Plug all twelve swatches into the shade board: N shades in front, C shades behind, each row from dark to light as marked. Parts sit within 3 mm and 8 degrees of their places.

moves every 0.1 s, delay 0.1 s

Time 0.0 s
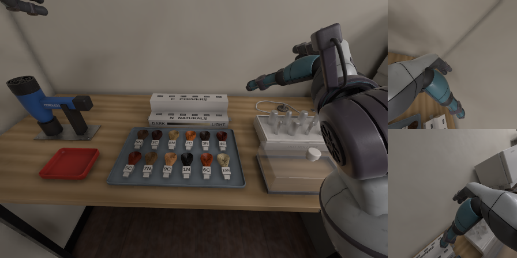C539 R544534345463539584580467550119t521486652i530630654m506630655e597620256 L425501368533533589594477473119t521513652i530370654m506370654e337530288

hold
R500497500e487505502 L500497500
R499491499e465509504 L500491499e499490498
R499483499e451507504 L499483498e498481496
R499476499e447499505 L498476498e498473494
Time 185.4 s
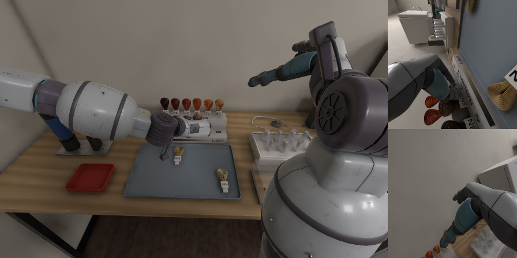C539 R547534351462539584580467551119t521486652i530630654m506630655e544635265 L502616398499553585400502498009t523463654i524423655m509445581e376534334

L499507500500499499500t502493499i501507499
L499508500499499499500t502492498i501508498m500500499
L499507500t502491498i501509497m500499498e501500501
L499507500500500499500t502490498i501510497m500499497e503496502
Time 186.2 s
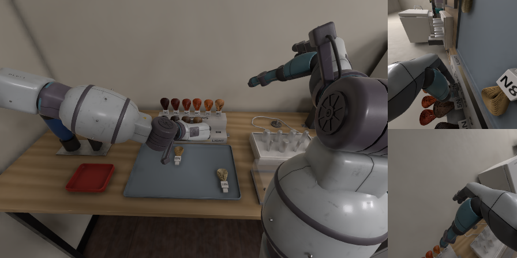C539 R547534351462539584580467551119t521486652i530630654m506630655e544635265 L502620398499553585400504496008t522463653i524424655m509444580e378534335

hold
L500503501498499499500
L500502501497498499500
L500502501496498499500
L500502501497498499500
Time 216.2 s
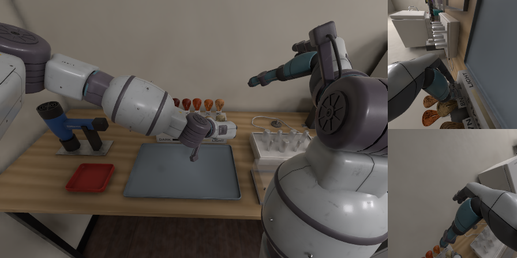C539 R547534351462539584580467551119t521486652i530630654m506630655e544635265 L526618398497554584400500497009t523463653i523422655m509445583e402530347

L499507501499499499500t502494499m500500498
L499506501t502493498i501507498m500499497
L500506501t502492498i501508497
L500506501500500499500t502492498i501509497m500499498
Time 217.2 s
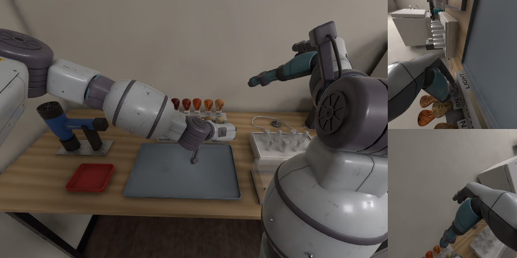C539 R547534351462539584580467551119t521486652i530630654m506630655e544635265 L526620398498554584400502496009t522463653i524423654m509444579e402533347

L501502501498498501500
L501502501497497501500
L501502501496497501500
L501502501
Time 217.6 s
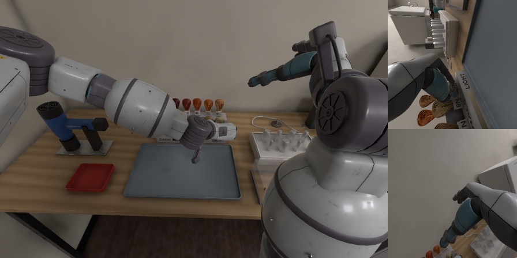C539 R547534351462539584580467550119t521486652i530630654m506630655e544635265 L526620398495556583400501493009t522463653i524423654m509444579e403532347

L501503501499499500500
hold
hold
L500501501t503492498i501507498
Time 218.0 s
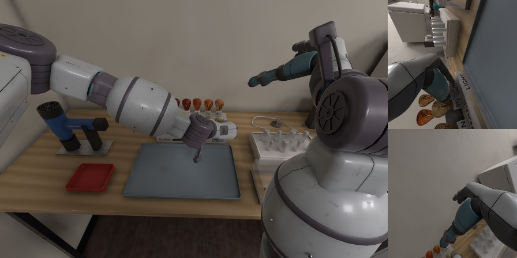C539 R547534351462539584580467551119t521486652i530630654m506630655e544635265 L527620398494557582400501491009t522463653i524424654m509444579e405531348

L500500501t501496499i500503499
Lt499500500i500499500
Lt500501500
Lt500501500i500499500
L501500500t500501500
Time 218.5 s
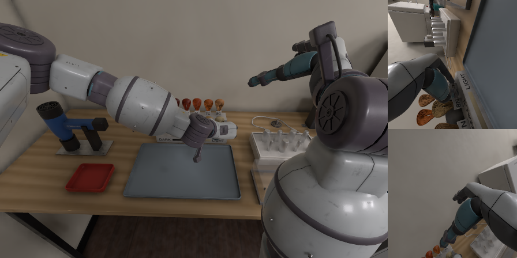C539 R547534351462539584580467551119t521486652i530630654m506630655e544635265 L526620398494558581400501491011t522464653i524422654m509444579e404530348

L501497497t500502500i500498500
L502493492t500505500i499495500m500501502
L501489487i499494500m500501507
L501488484t499503500m500502509
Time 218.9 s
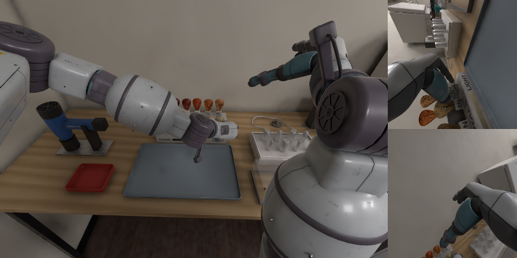C539 R547534351462539584580467551119t521486652i530630654m506630655e544634265 L527618396494558581400501492016t522468653i523418654m509445580e404530347

L498489480m499501509
L495492475m500500503e492499497
L491493468i500499500m500500503e489500496
L488493463m500500503e489499496
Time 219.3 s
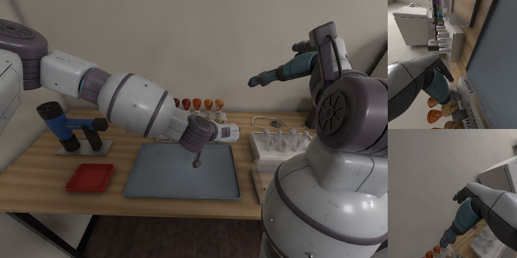C539 R547534351462539584580467551119t521486652i530630654m506630655e544635265 L526614386494558581400501492019t521470653i523415654m509446589e402528346

Re500500500 L487493460e488501495
L486494459m500499502
L487494462
L488498466
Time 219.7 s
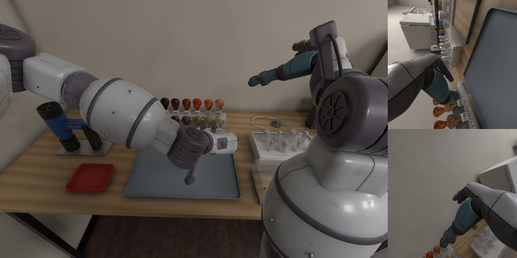C539 R547534351462539584580467551119t521486652i530630654m506630655e544635265 L520611370494558582400501492019t521470653i523414654m509446592e397528344

L491498475
L494498484
L497499492
hold
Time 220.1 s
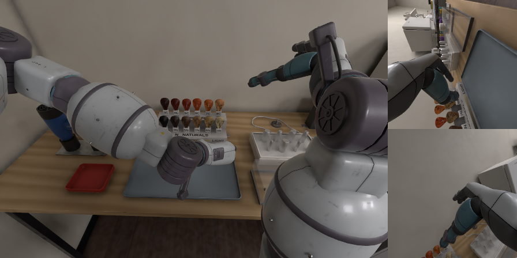C539 R547534351462539584580467551119t521486652i530630654m506630655e544635265 L517610360494558582400501492020t521470653i523414654m509446593e395528343

hold
hold
hold
hold
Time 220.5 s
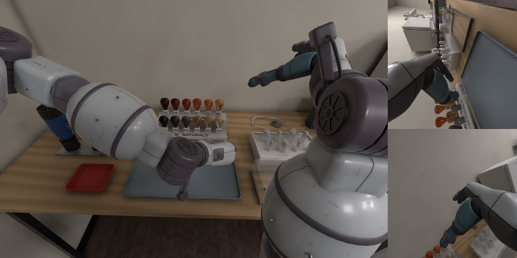C539 R547534351462539584580467551119t521486652i530630654m506630655e544635265 L517610360494558581400501492020t521470653i523414654m509446593e395528343

hold
hold
hold
hold
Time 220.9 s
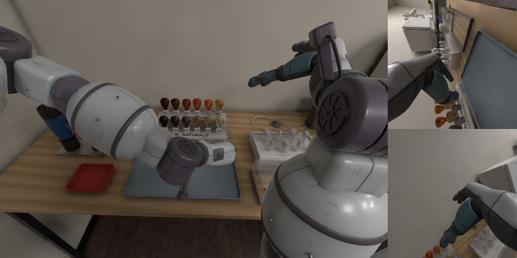C539 R547534351462539584580467551119t521486652i530630654m506630655e544635265 L517610360494558581400501492020t521470653i523414654m509446593e395528343

done
